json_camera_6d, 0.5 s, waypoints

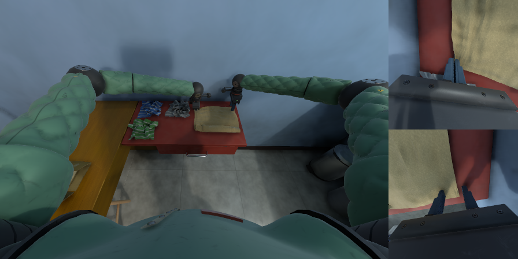R 279 -166 960, 1 62 78, 1 -78 62, 41. L 13 -155 951, 0 37 93, -1 93 -37, 2. Base. Head 0 52. Camera 1432, 0 -61 -79
{"right": {"position": [0.279, -0.166, 0.960], "rotation": [-1.000, 0.000, 0.010, 0.006, -0.783, 0.622], "gripper": 0.041}, "left": {"position": [0.013, -0.155, 0.951], "rotation": [1.000, 0.010, -0.008, -0.013, 0.929, -0.369], "gripper": 0.002}, "base": [0.000, 0.000, 0.000], "head": [-0.001, 0.900]}

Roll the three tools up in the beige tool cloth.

{"right": {"position": [0.279, -0.160, 0.959], "rotation": [-1.000, -0.006, 0.008, 0.010, -0.780, 0.626], "gripper": 0.041}, "left": {"position": [0.013, -0.153, 0.954], "rotation": [1.000, 0.010, -0.008, -0.012, 0.929, -0.371], "gripper": 0.005}, "base": [0.000, 0.000, 0.000], "head": [0.001, 0.899]}
